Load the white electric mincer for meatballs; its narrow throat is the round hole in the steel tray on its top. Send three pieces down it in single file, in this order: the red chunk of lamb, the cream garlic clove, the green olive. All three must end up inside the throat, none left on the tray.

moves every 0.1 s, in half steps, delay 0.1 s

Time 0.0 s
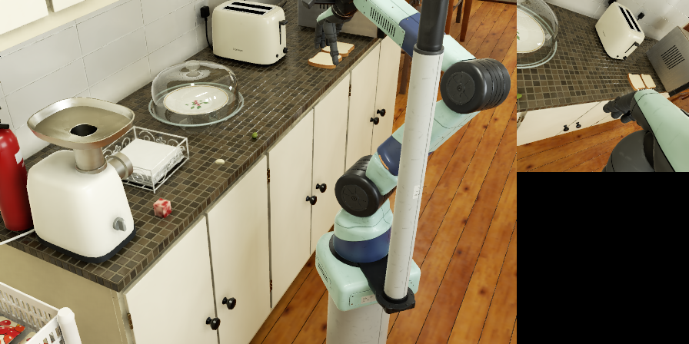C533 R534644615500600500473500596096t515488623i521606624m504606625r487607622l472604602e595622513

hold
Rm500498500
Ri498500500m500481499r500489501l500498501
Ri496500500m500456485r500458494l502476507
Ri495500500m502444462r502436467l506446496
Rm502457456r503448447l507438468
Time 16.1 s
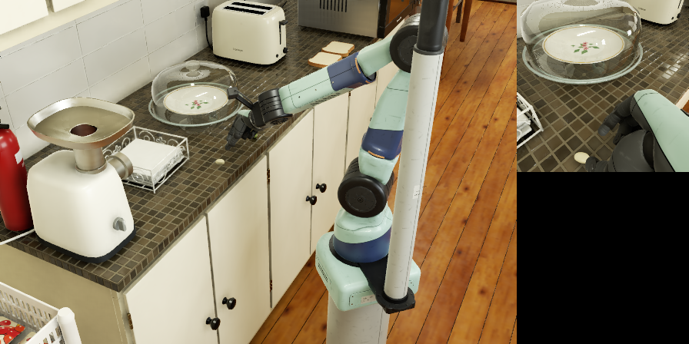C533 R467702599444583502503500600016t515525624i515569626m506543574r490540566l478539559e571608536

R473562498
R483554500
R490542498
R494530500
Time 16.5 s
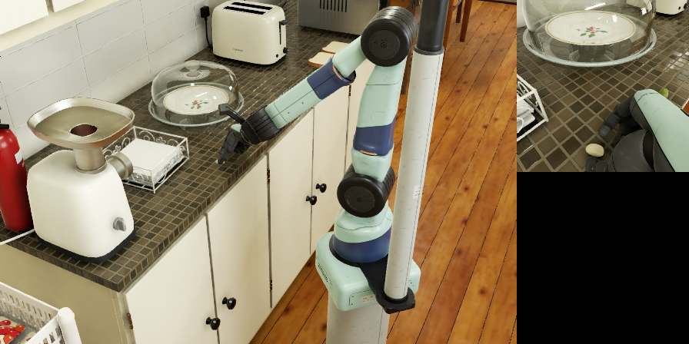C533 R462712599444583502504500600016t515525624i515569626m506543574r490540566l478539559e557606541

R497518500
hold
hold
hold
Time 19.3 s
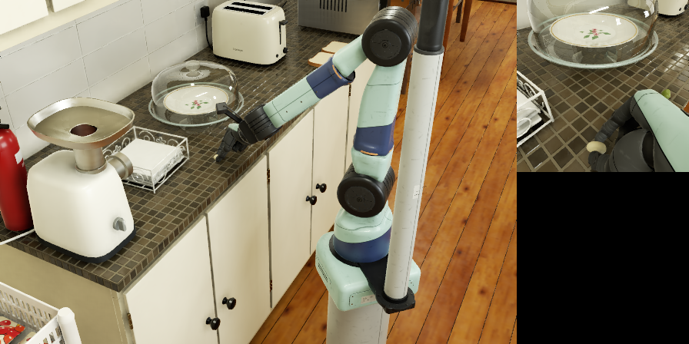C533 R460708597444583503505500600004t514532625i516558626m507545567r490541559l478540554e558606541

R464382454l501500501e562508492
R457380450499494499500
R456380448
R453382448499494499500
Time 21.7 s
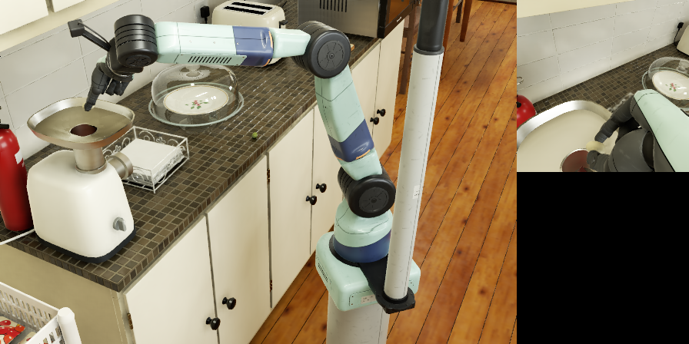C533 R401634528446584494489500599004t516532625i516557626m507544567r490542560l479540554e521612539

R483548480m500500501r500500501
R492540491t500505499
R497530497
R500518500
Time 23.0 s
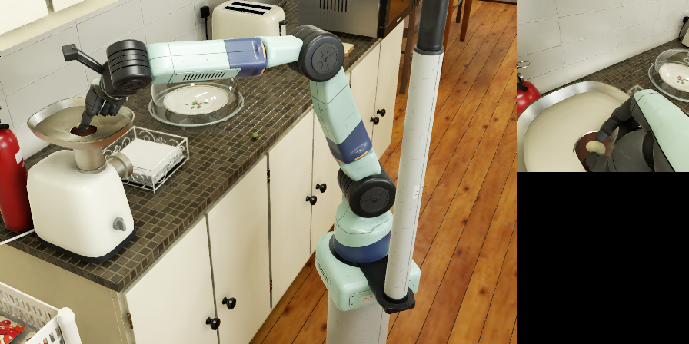C533 R398642525446584494489500599007t516530625i516559625m507544568r490542560l478540555e518613538

Rt499497500i499507500r500498503l501499503
Rm500500502r500498503l501498503
Rm500500502r500499503l500499503
Ri500501500m500500502l500500502
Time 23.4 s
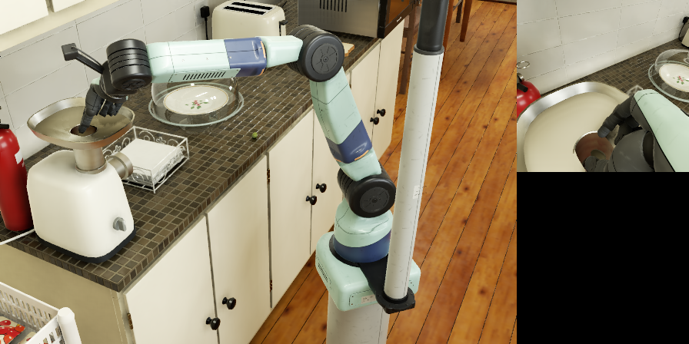C533 R398642525446584494489500599015t515525625i515567626m507544570r490540564l479539558e518613538

R506490503500498500500t500496500i500505500m499500502r500500502
R514474509m499500502
R535456522500494503500m500500502
R559446538500492503500m500500502
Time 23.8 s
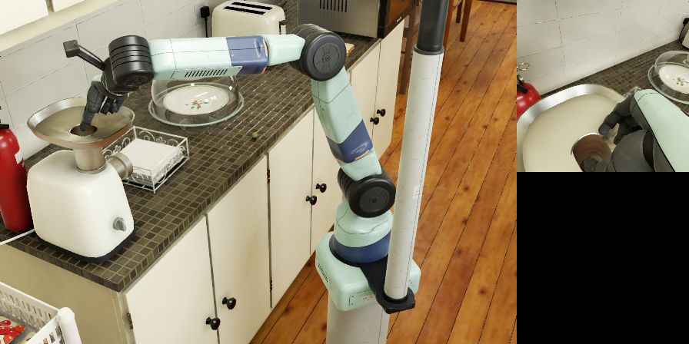C533 R399640525446584494488500599020t515522625i515571626m506544573r490540566l479539559e519613538

R583450556499488501500
R599458571499488501500
R606476581499486501500
R609490587500486503500
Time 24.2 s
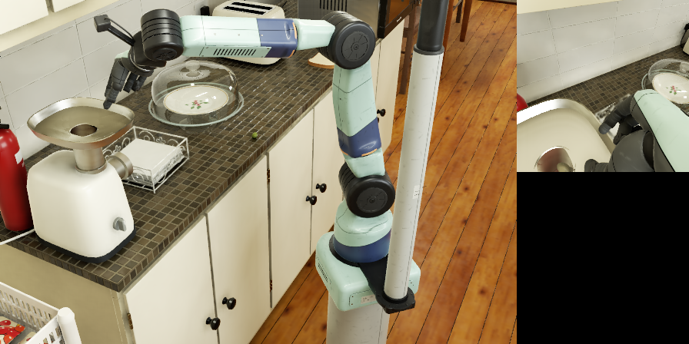C533 R412632535445583489482500598021t515522625i515572626m506544574r490540566l479539559e534608542

R603510592499486501500
R599522596499488501500
R593536599499488501500
R589544600499486501500
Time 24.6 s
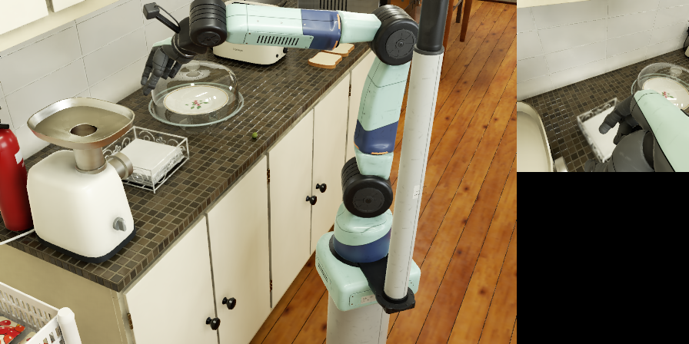C533 R430633550445582484474501596021t515522625i515572626m506544574r490540566l479539559e559607543

R583552603499486501500
R579558602500486500500e584520491
R576562602501488501500e574520498
R573564599500486503500
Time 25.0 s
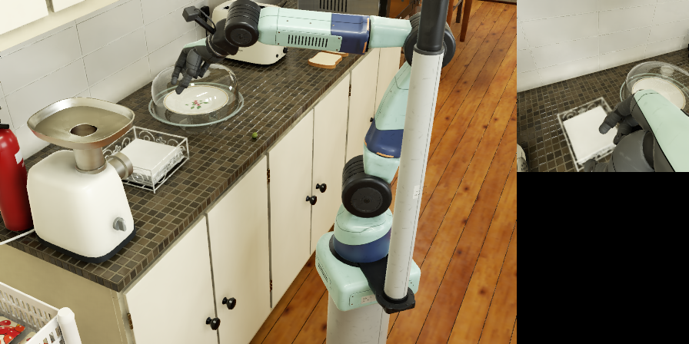C533 R444642567446582480466501594021t515522625i515572626m506544574r490540566l479539559e576609540

R572566600500486503500
R571568602499486501500
R571568602499488501500
R571568602499488501500
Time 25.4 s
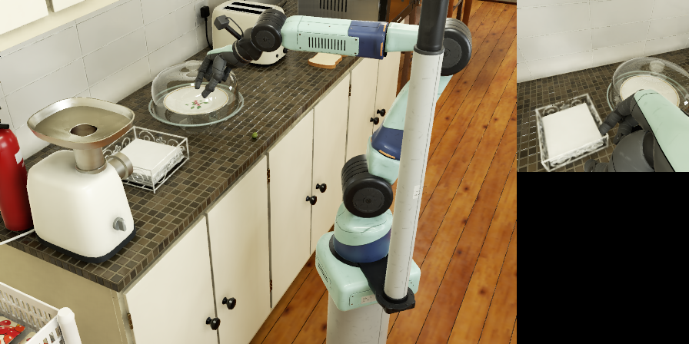C533 R456653584447581475458501591021t515522625i515572626m506544574r490540566l479539559e587613541

R571568602500488503500e540518539
R571568602501486501500
R571568602501486501500
R571568602500486500500
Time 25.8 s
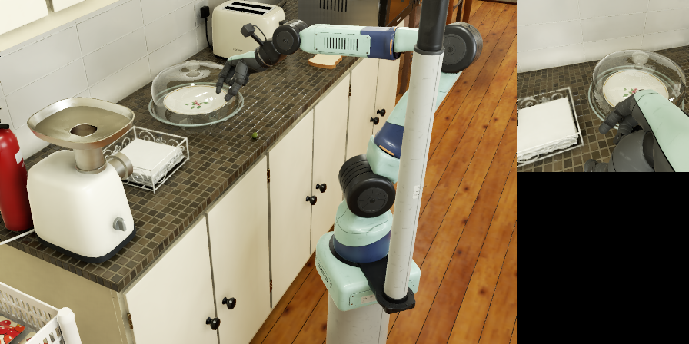C533 R468665601448580470451501587021t515522625i515572626m506544574r490540566l479539559e594616547

R572568603499488501500e544534577
R573570602499488501500e550544586
R573570602500488503500
R571570602501488501500
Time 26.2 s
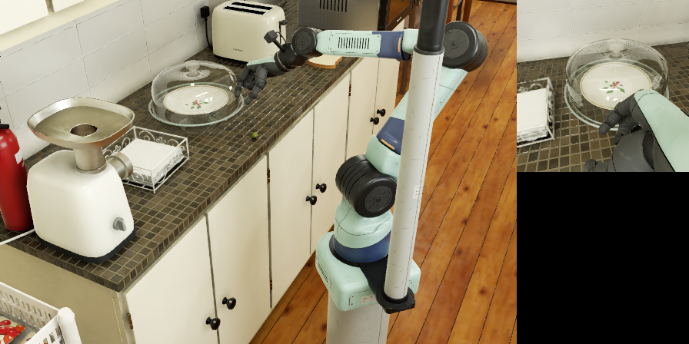C533 R480676618449579465444501583021t515522625i515572626m506544574r490540566l479539559e601621559

R566566597
R564562592501496499500
R557556579
R550548569
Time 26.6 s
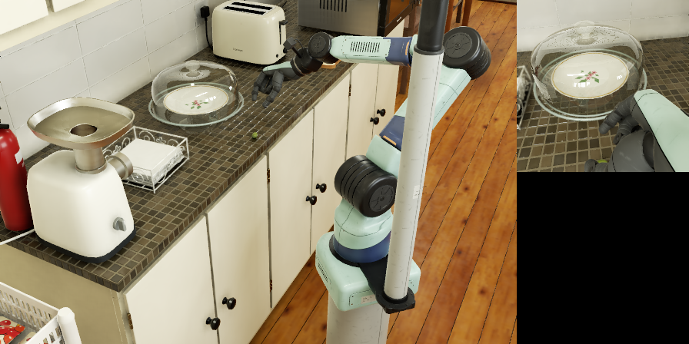C533 R491687634450579463440500580021t515522625i515572626m506544574r490540566l479539559e609631573

R537536553
R529526541500500500500
R519516526
hold
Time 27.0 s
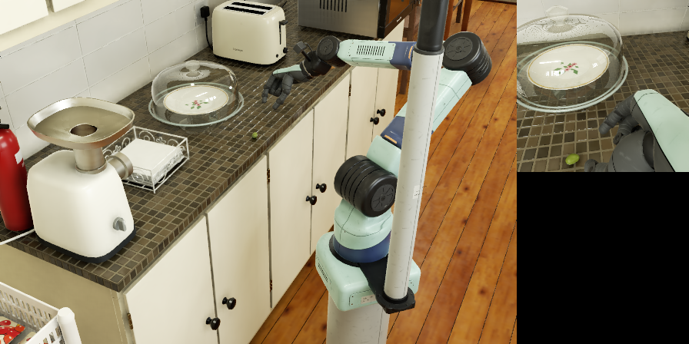C533 R498693643451579463440500580021t515522625i515572626m506544574r490540566l479539559e612637579

R503504503
hold
hold
R489508491t500501500i500498500
R475518483
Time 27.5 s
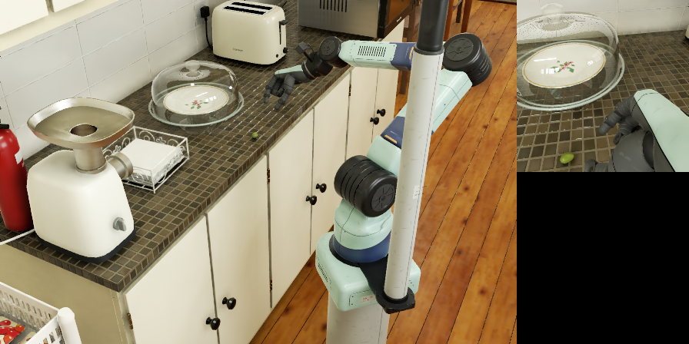C533 R498694644451579463440500580021t515522625i515572626m506544574r490540566l479539559e613638580

R461532471500498500500
R452542465500496500500
R452552465500496500500
R457556470500496500500
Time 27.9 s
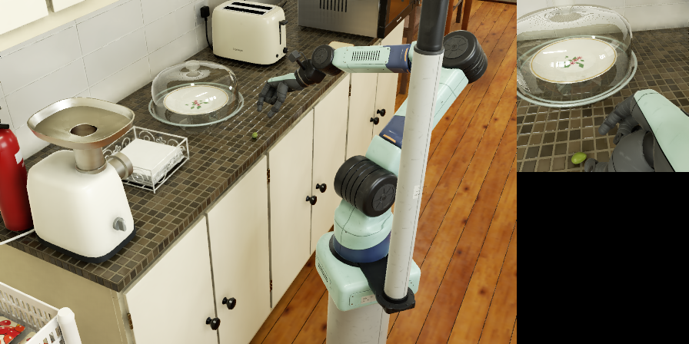C533 R492699640451579462439500579020t515523625i515571626m506544574r490540566l479539559e611637582

R468558475
R478554483500498500500
R485550487
R490542493
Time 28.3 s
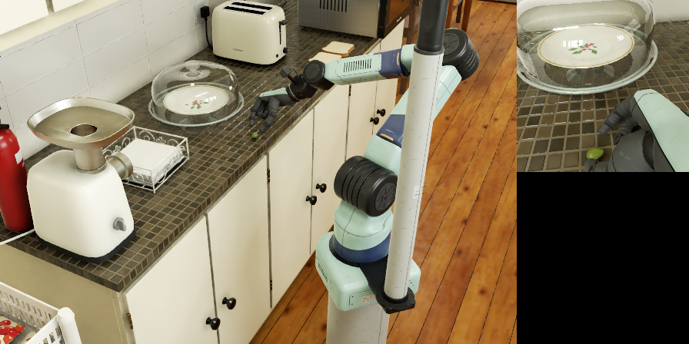C533 R487709635452579462438500578020t515523625i515571626m506544574r490540566l479539559e607637587

R494534494
R497524497
R499516499
hold
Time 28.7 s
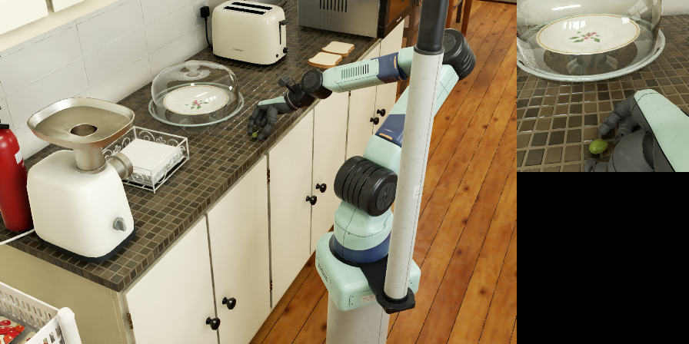C533 R486715635452579461438500578020t515523625i515571626m506544574r490540566l479539559e606639591

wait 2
Rt500506500i500494500
hold
Ri500494500
Rt499506500i500494500
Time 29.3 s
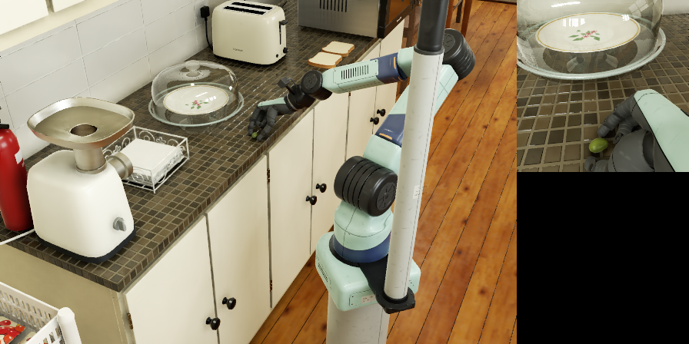C533 R486715635452579461438500578014t516526625i515567626m506544574r490540566l479539559e606639591

Rt499505500i500494500
R500500500t499505500i500493500
Rt499506499i501493499
Rt499504499i500496499
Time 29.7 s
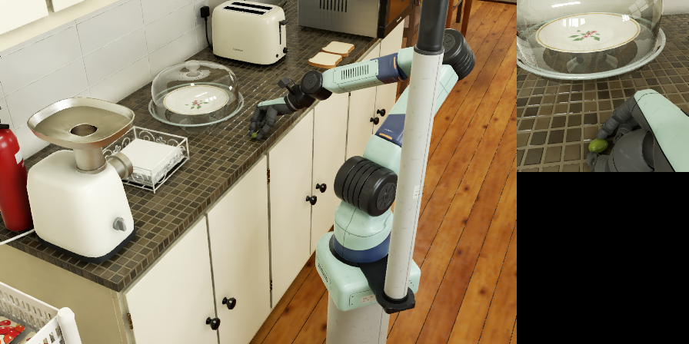C533 R486715635452579461438500578007t516531625i515561626m506544574r490540566l479539559e606639591

Rt500507498i501494498m500500498r500501498l500500498
Rt500506498i501495498m500500497r500500497
Rl500500497
Rm500500497r500500497
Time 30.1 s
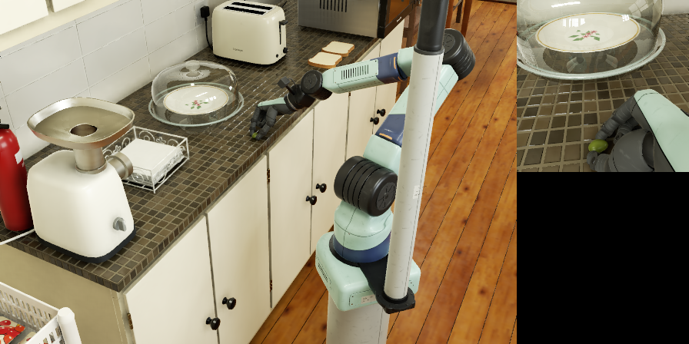C533 R486715635452579461438500578005t516532625i516560626m506544573r490541564l479539558e606639591

Rm500500497l500501498
hold
hold
R502482490
R500462477501500499500
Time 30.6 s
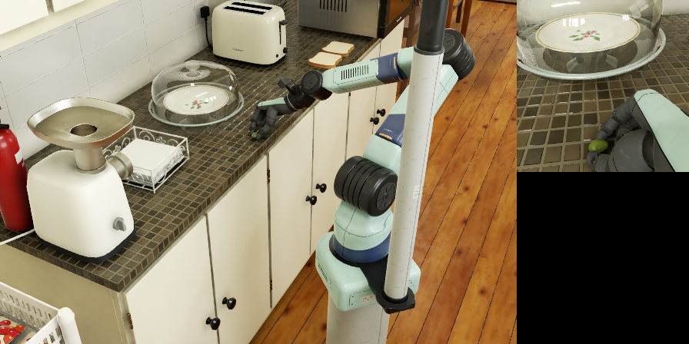C533 R486715635452579461438500578005t516532625i516560626m506544569r490540561l478540555e606639591

R495434457
R483416442503500497500
R469402427e480440419
R456398420503500497500e470438415
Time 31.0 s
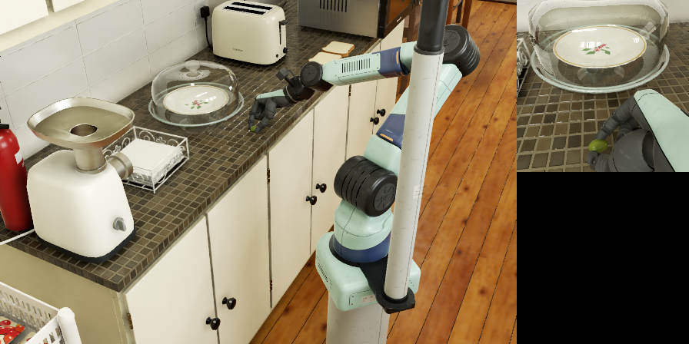C533 R484704628453580463438500578005t516532625i516560626m506544569r490540561l478540555e606633583

R449400416501500496500e465442417
R442400414501502496500e460446419
R439404414501502496500m500500499r499501499l501500499
R436404414t500507498i500494498m500500498
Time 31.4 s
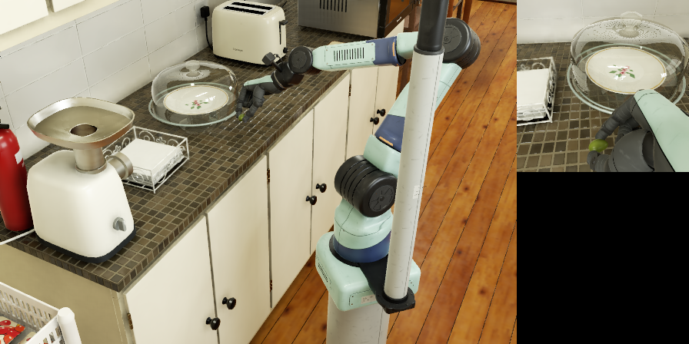C533 R476687613454582465439500579005t516532625i516560626m506544569r490541561l478540555e600623568

R435406413503500497500r500501498
R435406413i501494498m500500498l500500499
R435406413503500497500
R435406413501500496500e467482468
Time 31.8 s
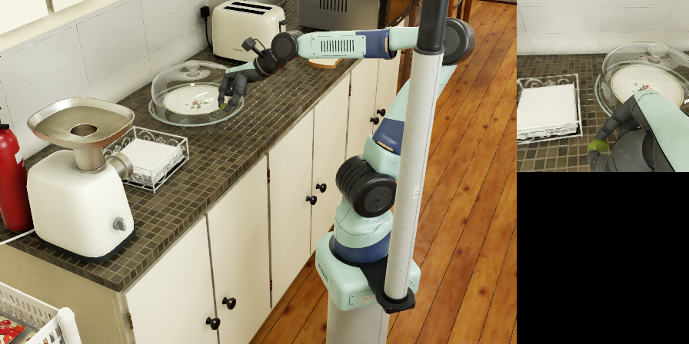C533 R465671599456583466439500579005t516532624i516560625m506544567r490541559l479540554e593616556

R436404411501500496500
R435404413501500496500
R435406413503500497500
R432408413503500497500
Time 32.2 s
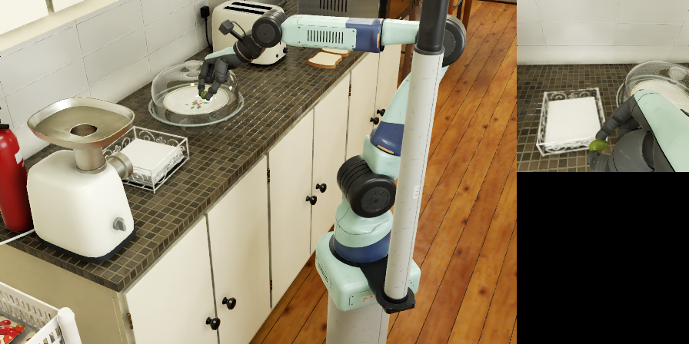C533 R454655584458585468439500580005t516532624i516560625m506544567r490542559l478540554e587613551

R431414411503500497500
R426418410503500497500
R422426405501500496500
R417432403501500496500
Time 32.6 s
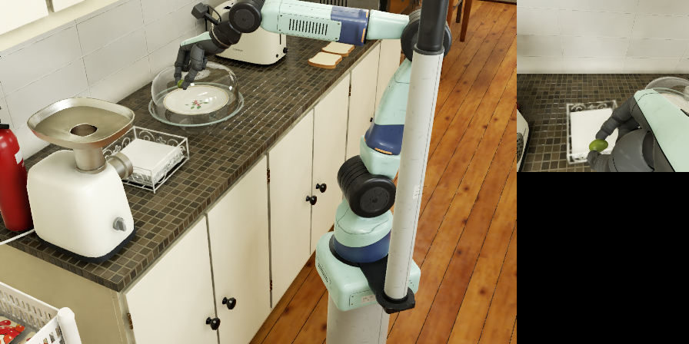C533 R442640569460586470440500580005t516532624i516560625m506544567r490542559l478540554e577610548

R411444402501500496500
R405454402503500497500
R401470404503500497500
R398482404503500497500
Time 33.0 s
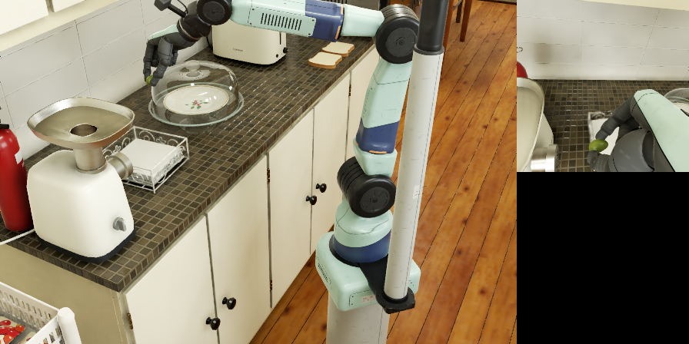C533 R427631553462588471440500580005t516532624i516560625m506544567r490542559l478540554e562607545

R398496406503502497500
R401506409t501505499i501495499
R409516418501500499500t501506499e403512466
R419524428
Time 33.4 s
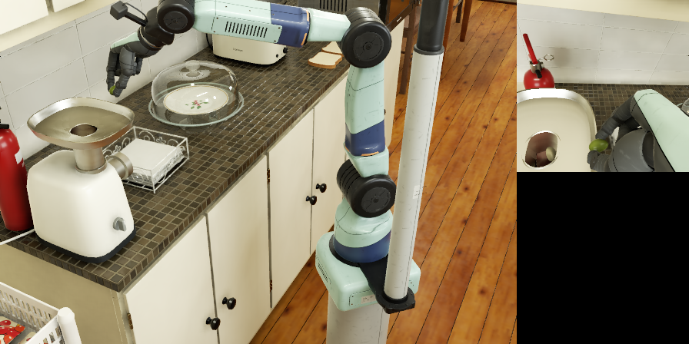C533 R411630537463589473441500580005t516532625i516560626m506544567r490542559l478540554e543607541

R433532440t500505499i500495499m500500501r500500501
R444540451l500500501
R461544465
R473546478
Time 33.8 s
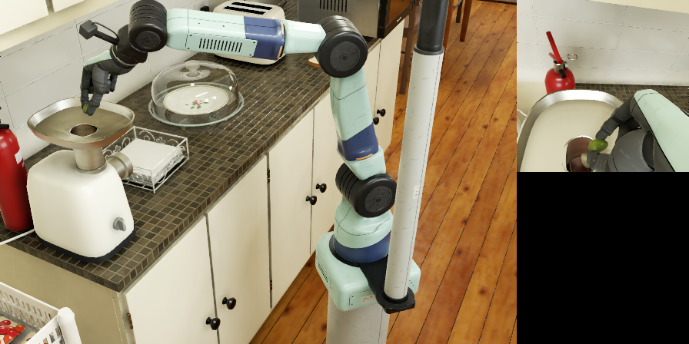C533 R399636527464589473440500580005t516532625i515560626m506544567r490542560l478540554e530609536

R487540490
R496534496
R499520499
hold
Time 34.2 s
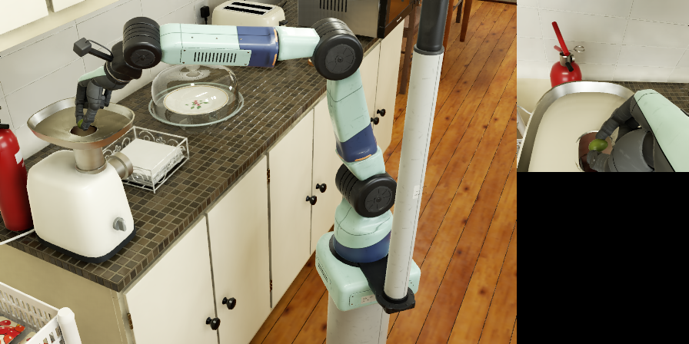C533 R397642525464589473440500580005t516532625i515560626m506544567r490542560l478540555e528610535

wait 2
R500498500t500503499i501496499
Rt500501500i500499500
R500496500t500499500i500501500
R500492500t500497500i499503500
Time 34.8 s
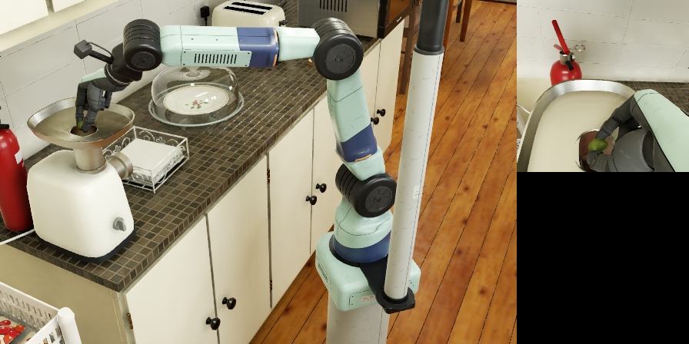C533 R397643525464589473440500580006t516532625i516560626m506544567r490542560l478540555e528610535

R504480501499500501500t500495500i499505500
R508464506497500503500t499488499i499513499m500500502r500500502l500500502
R517440512496500507500t499492499i500510499m500499504
R524424519493500510500m500499505
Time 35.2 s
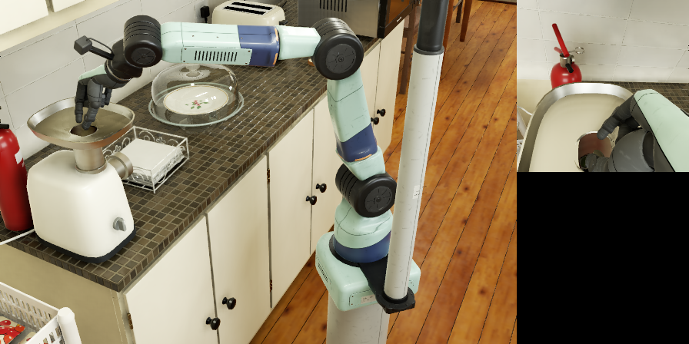C533 R397640525463589472440500580014t516526625i515566626m506544568r490542561l478540555e528610535

R529414522491500514500i500501500r500500502l500500502
R532414525488500514500m500500502
R531424523490500513500m500500502r500500502
R528434520493500510500
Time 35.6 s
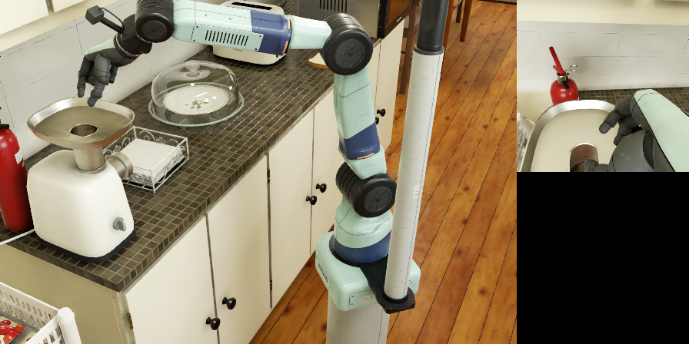C533 R401627528457585468440500580022t515521624i515573625m506543573r490541563l478540558e534608538

R521450516496500507500r500499502l501499501
R517462512
R510480507
R506490503
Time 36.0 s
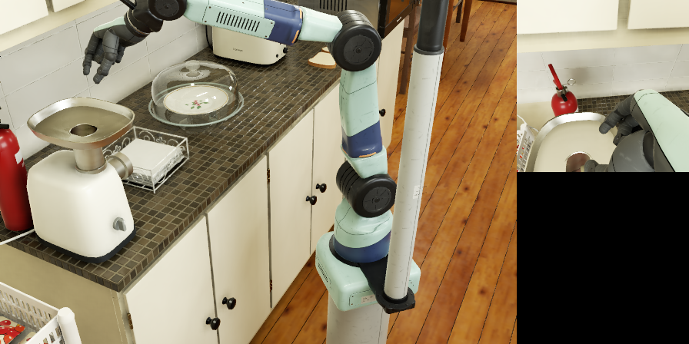C533 R405617531453581465440500580022t515521624i515573625m506543574r490541565l479540559e538607539

Rl500500501
hold
hold
hold
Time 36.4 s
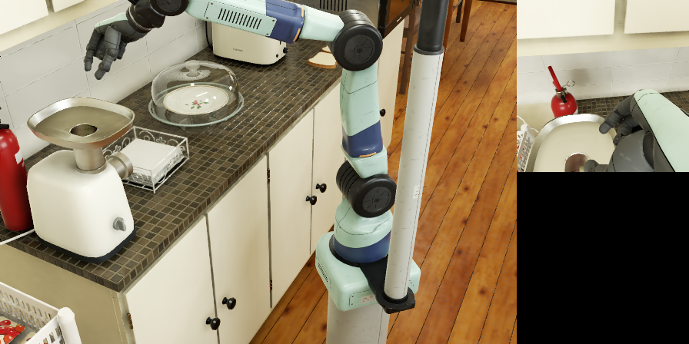C533 R406615531453581465440500580022t515521624i515573625m506543574r490540566l479539560e538607540

hold
hold
hold
hold
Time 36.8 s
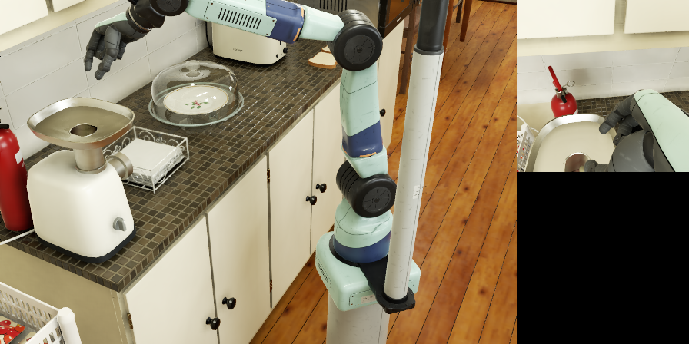C533 R406615531453581465440500580022t515521624i515573625m506543574r490540566l479539560e538607540

hold
hold
hold
hold
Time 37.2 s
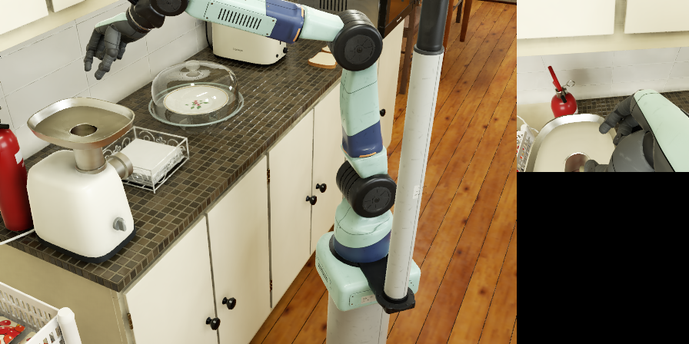C533 R406615531453581465440500580022t515521624i515573625m506543574r490540566l479539560e538607540

done
